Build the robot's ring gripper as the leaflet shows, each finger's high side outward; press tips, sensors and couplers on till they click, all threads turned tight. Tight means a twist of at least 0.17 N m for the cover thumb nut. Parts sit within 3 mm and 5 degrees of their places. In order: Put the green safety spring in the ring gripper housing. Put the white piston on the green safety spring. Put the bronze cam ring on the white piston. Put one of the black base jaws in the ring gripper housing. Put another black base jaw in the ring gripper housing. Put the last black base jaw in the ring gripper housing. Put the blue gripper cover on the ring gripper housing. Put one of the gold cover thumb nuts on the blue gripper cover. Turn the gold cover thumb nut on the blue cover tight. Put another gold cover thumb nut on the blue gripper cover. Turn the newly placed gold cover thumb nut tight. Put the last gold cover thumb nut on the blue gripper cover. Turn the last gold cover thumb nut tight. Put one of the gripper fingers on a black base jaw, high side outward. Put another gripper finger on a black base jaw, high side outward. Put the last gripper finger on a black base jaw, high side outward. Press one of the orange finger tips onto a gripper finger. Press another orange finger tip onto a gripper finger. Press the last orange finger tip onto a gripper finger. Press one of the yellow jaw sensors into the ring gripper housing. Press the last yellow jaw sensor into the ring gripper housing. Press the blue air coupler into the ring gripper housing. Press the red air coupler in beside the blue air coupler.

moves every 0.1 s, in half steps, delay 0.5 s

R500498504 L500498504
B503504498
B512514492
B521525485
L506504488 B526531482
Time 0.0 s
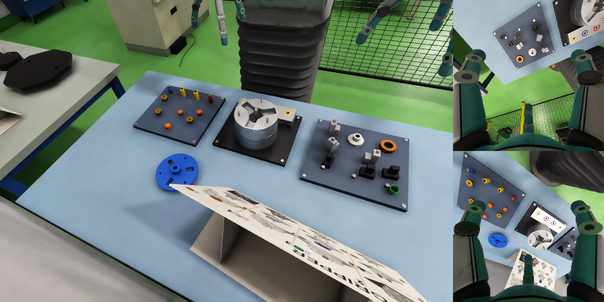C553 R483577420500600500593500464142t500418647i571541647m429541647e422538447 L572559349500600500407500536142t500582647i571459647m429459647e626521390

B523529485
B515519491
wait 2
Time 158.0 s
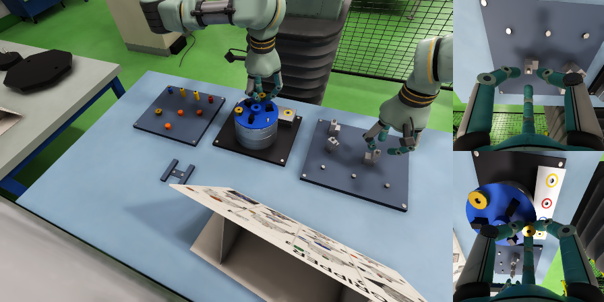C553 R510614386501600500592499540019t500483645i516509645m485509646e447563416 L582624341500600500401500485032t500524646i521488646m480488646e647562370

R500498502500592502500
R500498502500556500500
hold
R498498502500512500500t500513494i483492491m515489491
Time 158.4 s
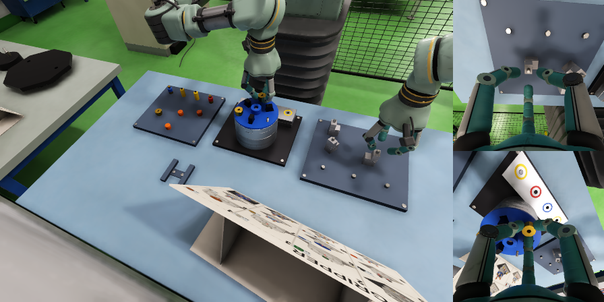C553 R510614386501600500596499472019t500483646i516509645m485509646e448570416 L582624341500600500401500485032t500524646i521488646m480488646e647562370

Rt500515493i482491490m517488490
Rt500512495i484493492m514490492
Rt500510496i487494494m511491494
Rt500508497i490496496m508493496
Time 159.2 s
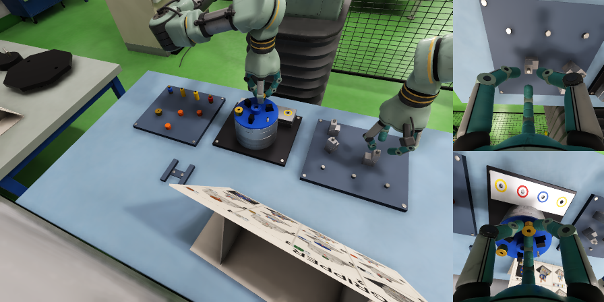C553 R510614386500600501576500435019t500482646i516508645m485508646e449573416 L583624341500600500401500485032t500524646i521488646m480488646e647562370

R500488504500484500500i501501499
R500492504500464500500m498501500
R498496504500428500500t500499500m498501500
R498498502498396498500t500498501i501501501m498501501e494478502
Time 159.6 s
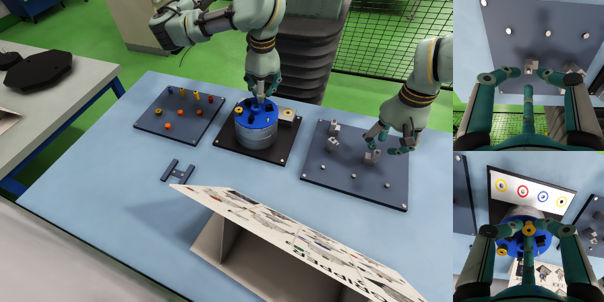C553 R510613386500600500576500435024t500480646i519510646m484510646e449572416 L582624341500600500401500485032t500524646i521488646m480488646e647562370

R498498504498372498500m498501501
R500498504498360498500i501501501
R500498504498356500500
R500498504500356500500i500501500m499501500
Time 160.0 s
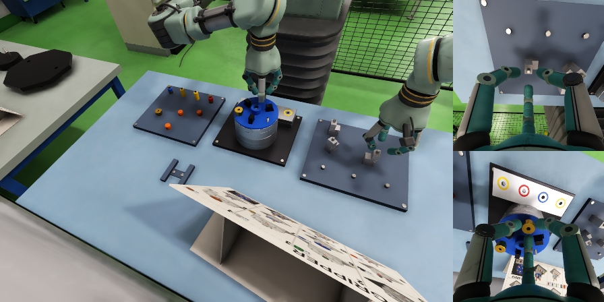C553 R510612386500600501585500447027t500478646i519510645m481510646e449570415 L582624341500600500401500485032t500524646i521488646m480488646e647562370

R498496502500356500500
R498496502500356500500
R498496502498354498500
R498498504498354498500
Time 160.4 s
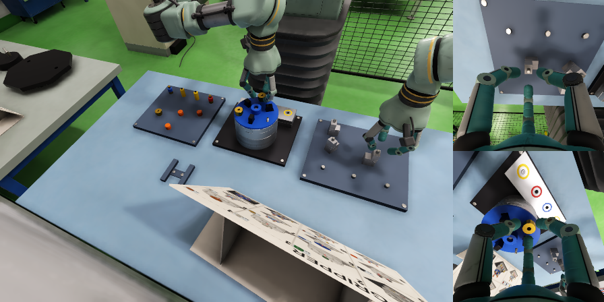C553 R510612386501600500599499515030t500477646i520511646m480511646e447565416 L582624341500600500401500485032t500524646i521488646m480488646e647562370

R498498504498354498500
R498498504498354500500e502470502
R500498502498354500500
R500496502498354500500
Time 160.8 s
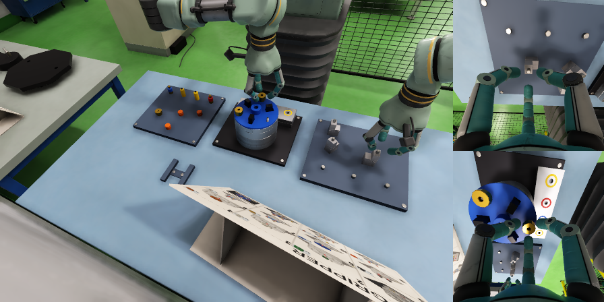C553 R510612386500600500561500579031t500477646i520512646m479512646e447557416 L582624341500600500401500485032t500524646i521488646m480488646e647562370

R500496504500354500500
R498496502500356498500
R498498504500356498500
R498498502498354498500
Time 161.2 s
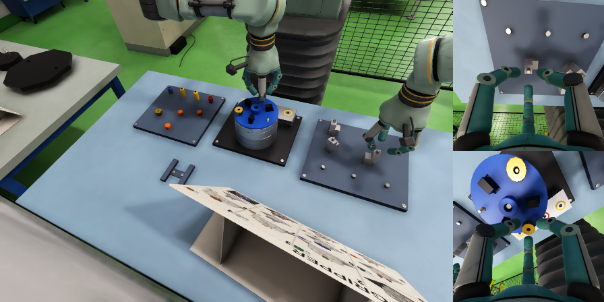C553 R510612386500600500478500598031t500477646i520512646m479512646e447552417 L582624341500600500401500485032t500524646i521488646m480488646e647562370

R498498504498354498500
R500498502498354500500
R500498504498354500500
R500496502498354500500
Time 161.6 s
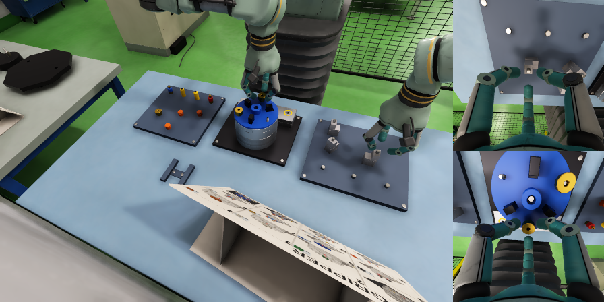C553 R510612386501600500422500563031t500477646i520512646m479512646e447547417 L582624341500600500401500485032t500524646i521488646m480488646e647562370

R498498504500354500500
R498496502500354498500
R498498502500354498500
R500498502498354498500
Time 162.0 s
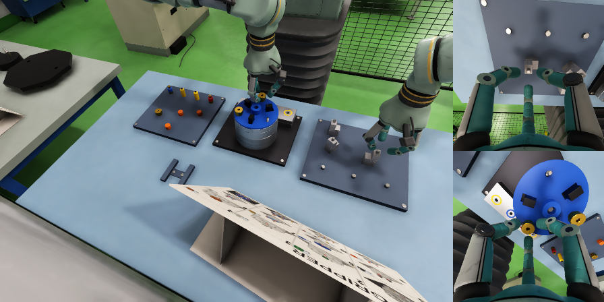C553 R510612386501600500402501480031t500477646i520512646m479512646e448542418 L582624341500600500401500485032t500524646i521488646m480488646e647562370

R500498504498354500500
R500498504498360500500
R498502504498382500500
R498506504500410500500
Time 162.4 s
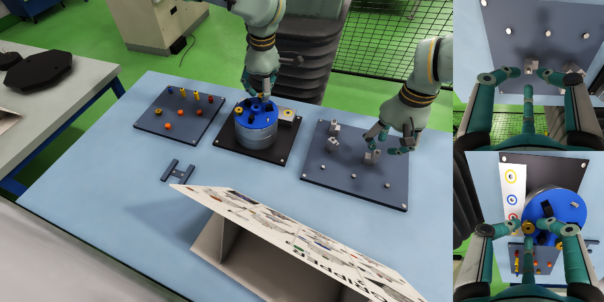C553 R510612386501600501444501417031t500477646i520512646m479512646e449538418 L582624341500600500401500485032t500524646i521488646m480488646e647562370

R498506504500444500500
hold
hold
R500498502
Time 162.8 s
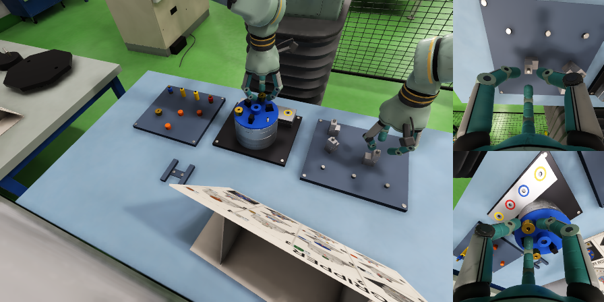C553 R510612386501600500511500401031t500477646i520512646m479512646e450535419 L582624341500600500401500485032t500524646i521488646m480488646e647562370

hold
hold
R500500502t500504500i497498500m503498500
R498502502t500505500i496498500m504498500
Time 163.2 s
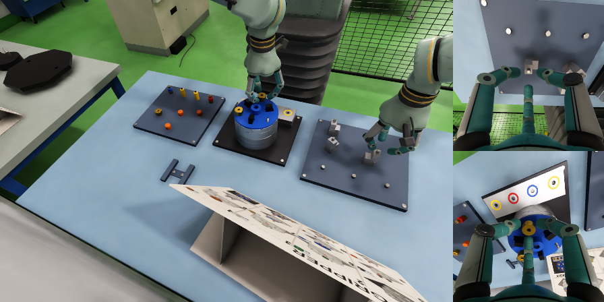C553 R510613386500600500528500404031t500477646i520512646m479512646e451534418 L582624341500600500401500485032t500524646i521488646m480488646e647562370

Rt500505500i496498500m504498500
R498502504500502500500t500501500i499499500m502499500
R500500504500516500500t500506497i492495496m507496496
R500500504500536500500t500513494i484491491m515491492e498516496
R500498502500572500500t500512495i485491492
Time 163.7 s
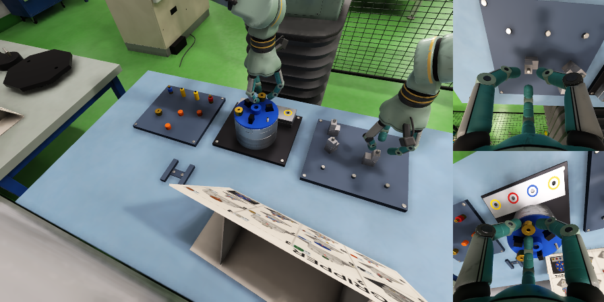C553 R510613386500600500529500404026t500480647i518511646m481511646e451534418 L582624341500600500401500485032t500524646i521488646m480488646e647562370

R498498502500604500500t500514493i483490490m516491491
R498496502500628500500m515491491
R500496502500640500500t500513493
R500496502500644500500t500514493i482490490
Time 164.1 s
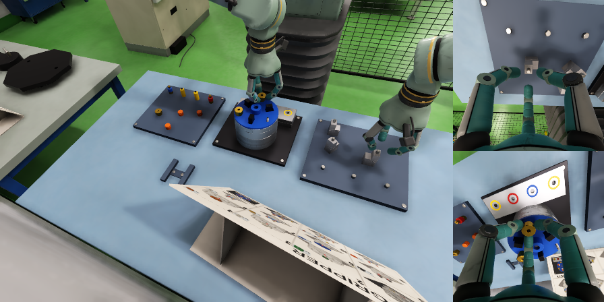C553 R510614386500600501522501403020t500482646i516509646m485509645e451535418 L582624341500600500401500485032t500524646i521488646m480488646e647562370

R500496502500646500500t500516492i480488488m518489489
R500496502500646500500t500518490i477487485m521487486
R500496502500646500500t500519489i477486484m522487485
R498496502500646500500
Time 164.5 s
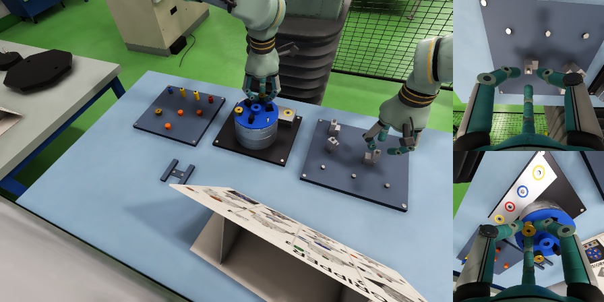C553 R510614386501600501464501407019t500482646i516509645m486509645e449538418 L582624341500600500401500485032t500524646i521488646m480488646e647562370

R498496502500646500500t500519490e494534496
R498496502502648500500i477485484
R498496502502648500500
R498496502502648500500
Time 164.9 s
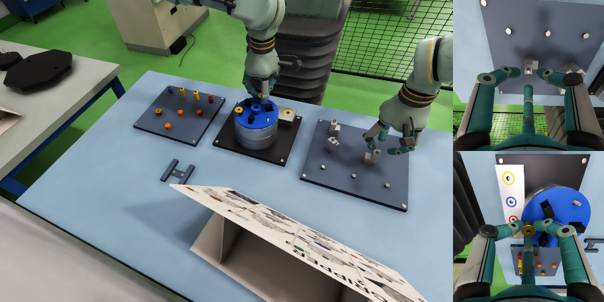C553 R510614386501600500405501468018t500483645i515509645m485508645e448542418 L582624341500600500401500485032t500524646i521488646m480488646e647562370

R498496502500646502500
R498496502500646502500
R498496502500646502500
R498496502502646500500
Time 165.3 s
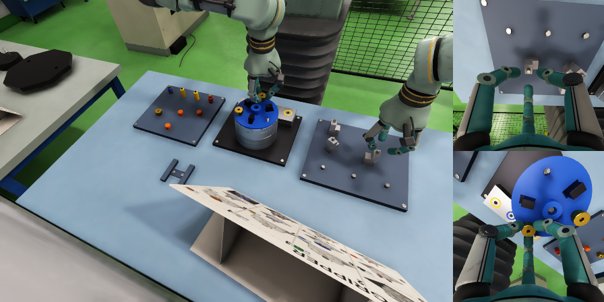C553 R510614386501600500410501543018t500483645i515509645m485508645e447547417 L582624341500600500401500485032t500524646i521488646m480488646e647562370

R498496502502646500500
R498496502502646500500e502542496
R498496502500646502500
R498496502500648502500
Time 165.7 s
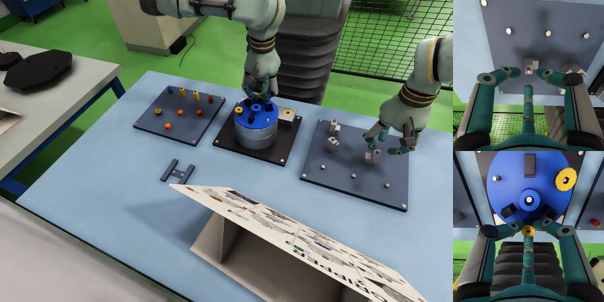C553 R510614386501600500466500594018t500483645i515509645m485508645e447551417 L583624341500600500401500485032t500524646i521488646m480488646e647562370

R498496502500648500500
R498496502500648500500
R498496502502646500500
R498496502502646500500e510544496
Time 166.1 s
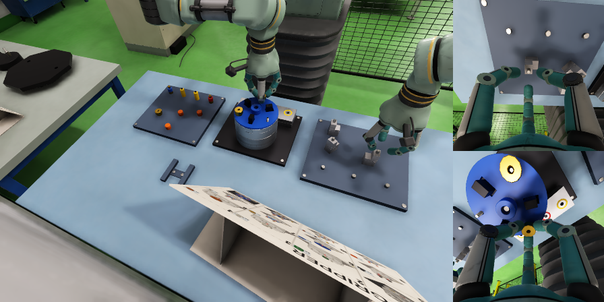C553 R510614386501600500541500591018t500483645i515509645m485509645e446557416 L582624341500600500401500485032t500524646i521488646m480488646e647562370

R498496502502646500500
R498496502500646500500
R498496502500642500500
R500496502500620500500
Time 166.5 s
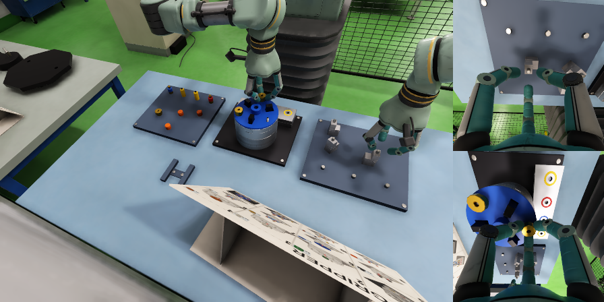C553 R510614386500600500590500544018t500483645i515509645m486509645e447563416 L582624341500600500401500485032t500524646i521488646m480488646e647562370

R500496504500590500500
R500494504500554500500t500518490i477485484m520487486
R500496504500528500500t500513494i483489490m513490492
Rt500512494i484490490m513491492
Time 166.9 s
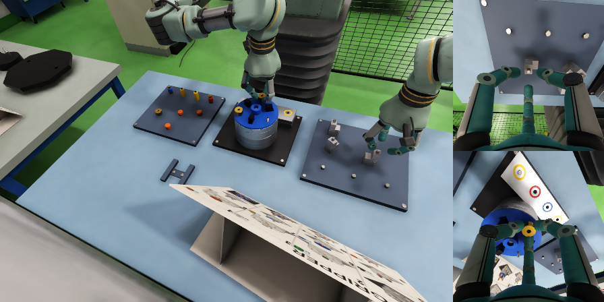C553 R510614386501600500595500469018t500483645i516509645m486509645e448570416 L582624341500600500401500485032t500524646i521488646m480488646e647562370

hold
hold
hold
hold
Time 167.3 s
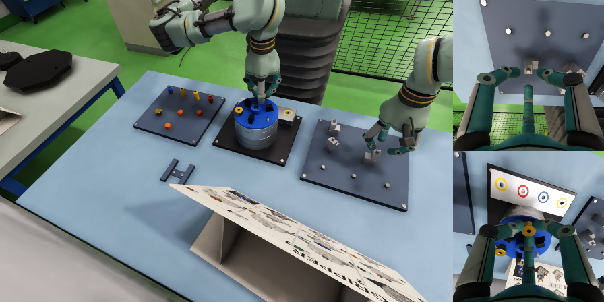C553 R510614386501600500575500434019t500482646i516509645m486509645e449574416 L582624341500600500401500485032t500524646i521488646m480488646e647562370

hold
R498494504
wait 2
R500490504t500507497i492494496m507495497
R500486504t500499500i499500500m501500500
R500484504t500498500i501501500m499501500
R500484504500498500500t500498499i502501499m498501499
R498490504500484500500t500498499
R498494502500464500500
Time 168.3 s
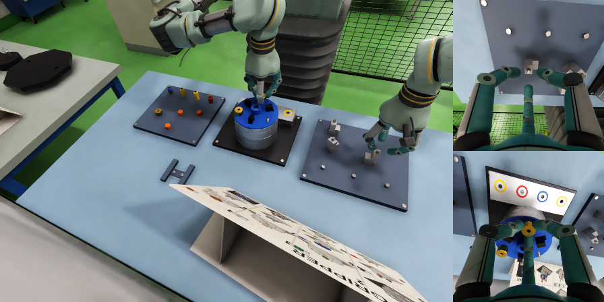C553 R510614386501600500575500434020t500482646i516509646m485509646e449574416 L582624341500600500401500485032t500524646i521488646m480488646e647562370

R498498502500428500500t500499500i501501500m499501500e498486500
R498498502500396500500t500498501i502501501m498501501
R498498502498372500500i502501501m497501501
R500498504498362500500i502501501
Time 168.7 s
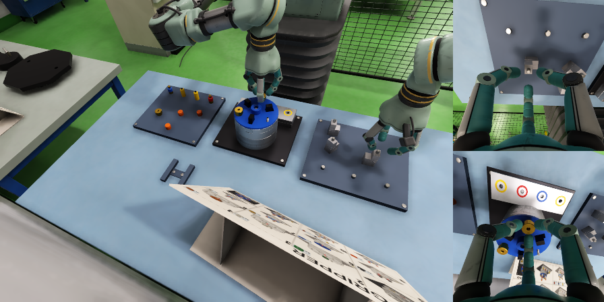C553 R510612386501600500576500435024t500479645i518510645m483510645e449572415 L582623341500600500401500485032t500524646i521488646m480488646e647562370

R500498504498356498500m498501501
R500496504500356498500
R498496502500354498500
R498496502498354500500
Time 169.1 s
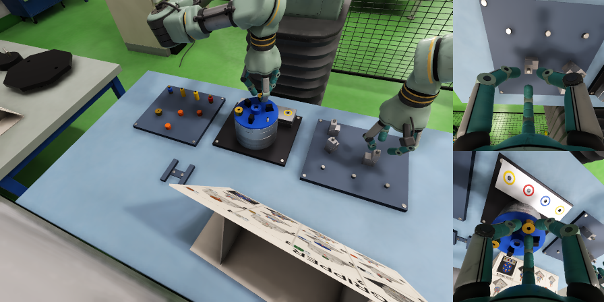C553 R510612386500600500599500484029t500477646i520511646m481511646e448569416 L582624341500600500401500485032t500524646i521488646m480488646e647562370

R498498504498354500500
R500498504498354500500
R500498504500354500500e500468502
R498498504500354498500
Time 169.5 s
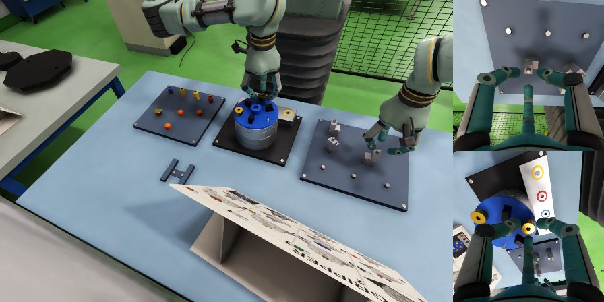C553 R510612386501600500582499558031t500477646i520512646m480512646e447562416 L582624341500600500401500485032t500524646i521488646m480488646e647562370

R498498502500354498500
R498496502498354498500
R498496502498354498500
R500496504498354500500
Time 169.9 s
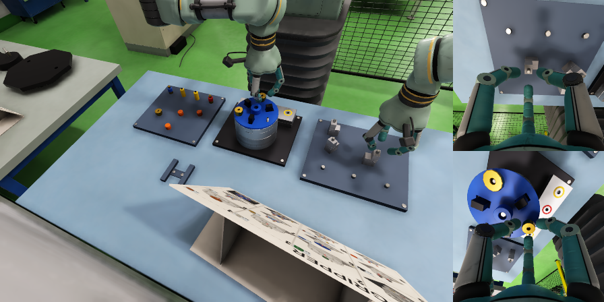C553 R510612386500600500527500596031t500477646i520512646m480512646e447555416 L582624341500600500401500485032t500524646i521488646m480488646e647562370

R500498504498354500500
R500498504498354500500
R498498502500354498500
R498498502500354498500
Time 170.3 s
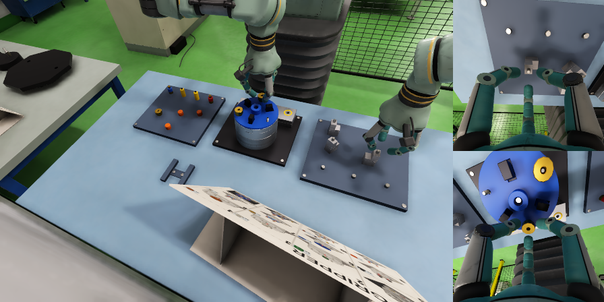C553 R510612386501600500452500588031t500477646i520512646m480512646e447550417 L582624341500600500401500485032t500524646i521488646m480488646e647562370

R498498502500354498500
R500496504498354498500
R500496504498354498500
R500496504498354500500
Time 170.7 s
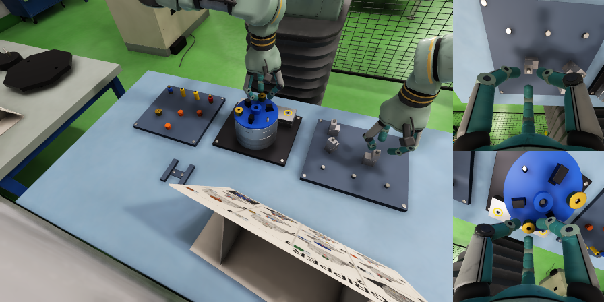C553 R510612386501600500402501520031t500477646i520512646m480512646e448544418 L582624341500600500401500485032t500524646i521488646m480488646e647562370

R498498502498354500500
R498498502498354500500
R498498502498354500500
R500498504500358500500
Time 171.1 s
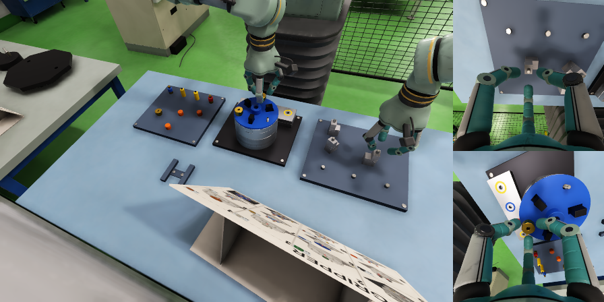C553 R510612386501600500411501454031t500477646i520512646m480512646e448540418 L582624341500600500401500485032t500524646i521488646m480488646e647562370

R500502504500382500500
R500506504500410500500
R498506502500446498500
hold
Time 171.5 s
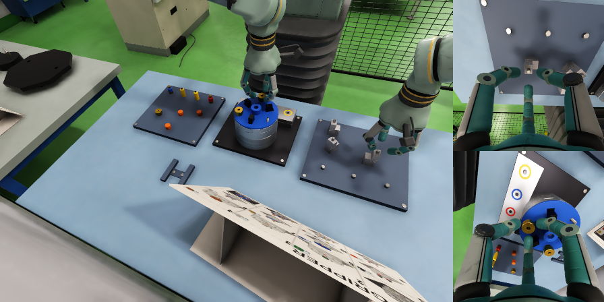C553 R510612386501600500478500402031t500477646i520512646m480512646e450536418 L582624341500600500401500485032t500524646i521488646m480488646e647562370

hold
R498498504500496500500
hold
hold
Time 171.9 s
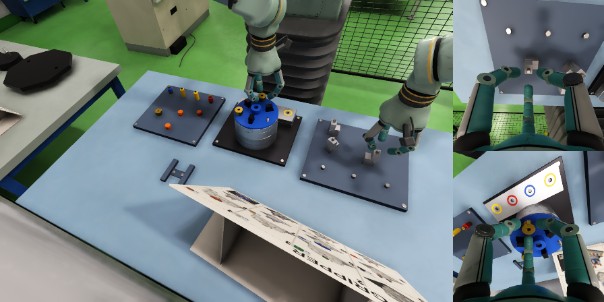C553 R510613386500600500523500403031t500477646i520512646m480512646e451534418 L582624341500600500401500485032t500524646i521488646m480488646e647562370

R500500502t500503500i497498500m503498500
R500504502t500504500i496498500m504498500
Rm504498500
R500502504500504500500i498499499m503498499e498512496
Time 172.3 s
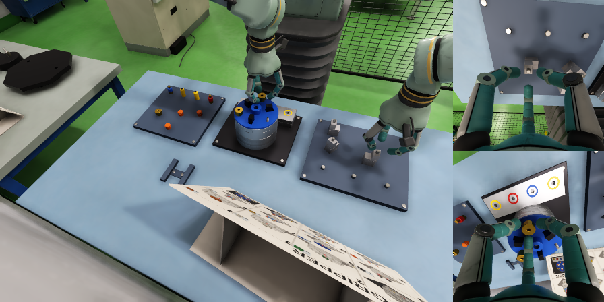C553 R510613386501600501528500404031t500477646i520512646m480512646e450535418 L582624341500600500401500485032t500524646i521488646m480488646e647562370

R498500504500516500500t500509496i487493494m513493494
R498498504500536500500t500518490i477487485m523487485
R498498504500572500500t500520489i476486484m525485483
R500496504500604500500t500515492i479489487m520487486
R500496504500628500500t500514493i480490488m519488488
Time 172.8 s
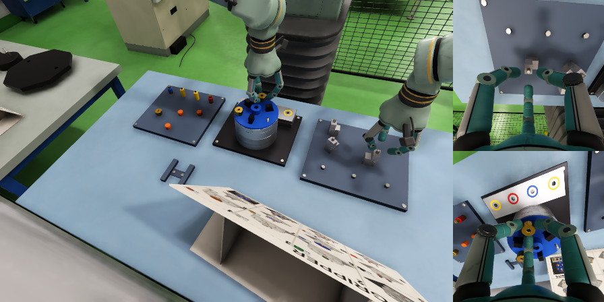C553 R510614386501600501528501404023t500480646i517510646m483510647e451535418 L582624341500600500401500485032t500524646i521488646m480488646e647562370

R500496504500638500500
R500496504500644500500t500516492i478489487m520487487
R500496502500646502500t500518490i475488484m523485484
R500496502502646500500t500520489i473486482m526483482
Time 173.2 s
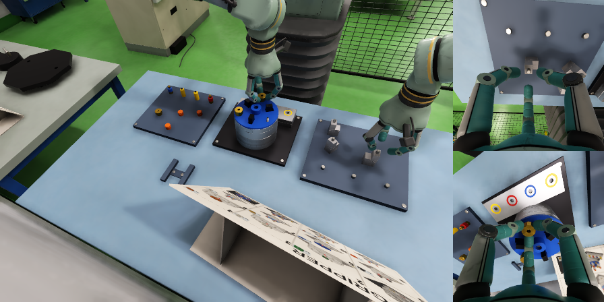C553 R510614386501600501506501400019t500483645i516508645m485509645e450537418 L582624341500600500401500485032t500524646i521488646m480488646e647562370

R500496502502646500500t500521488i472485480m527483480
R498496504500646500500e494536496
R498496504500646500500i472486481
R500496504500646500500
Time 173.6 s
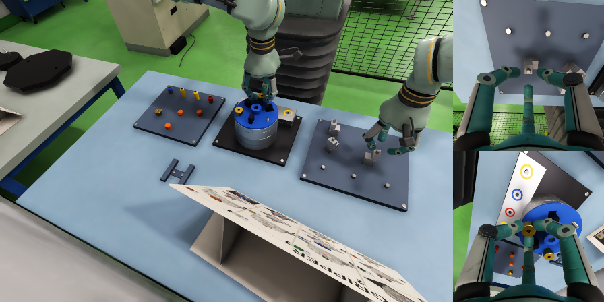C553 R510614386501600500438501421019t500483645i515508645m485509645e449540418 L582624341500600500401500485032t500524646i521488646m480488646e647562370

R500496504502648500500
R500496504502648500500
R500496504502648500500
R500496502500646502500
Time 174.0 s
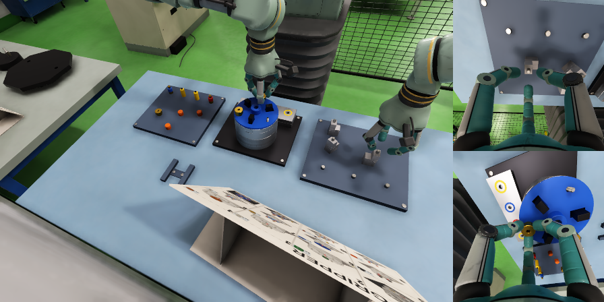C553 R510614386501600500401501487018t500483645i515508645m485509645e448545417 L582624341500600500401500485032t500524646i521488646m480488646e647562370

R500496502500646502500
R500496502500646502500
R500496502500646500500
R500496502500646500500
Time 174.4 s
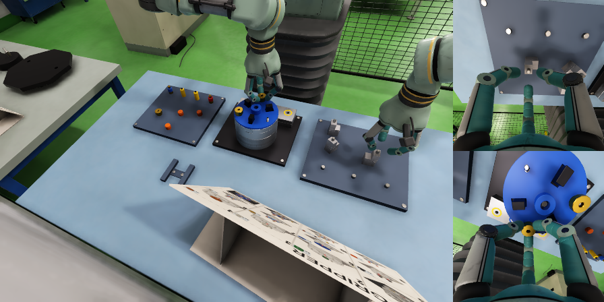C553 R510614386501600500427501568018t500483645i515508645m485509645e447550417 L582624341500600500401500485032t500524646i521488646m480488646e647562370

R498496502500646500500e502546496
R498496502502646500500
R500496502502646500500
R500496502500646500500
